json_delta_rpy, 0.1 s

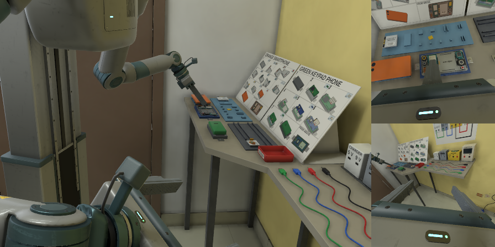R 408 -354 165, 41 85 -34, 77 -52 -36, 128. L 208 748 41, 58 22 -78, 36 -93 0, 0. Base. Camera 478 -790 470, -21 92 -33, 97 24 4

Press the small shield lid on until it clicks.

{"left": {"position": {"x": 0.0, "y": 0.0, "z": -4.0}}}
